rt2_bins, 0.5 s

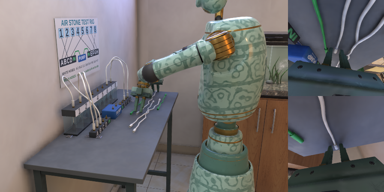R 452 -373 820, -1 -49 -87, 100 0 -1, 22. L 466 59 821, 8 49 -87, -99 16 0, 22. Base. Camera 117 1405 1304, 22 -93 -28, -97 -23 0

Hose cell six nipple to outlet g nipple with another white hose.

0 128 127 126 128 128 128 255 129 128 125 128 128 128 255 128 128 128
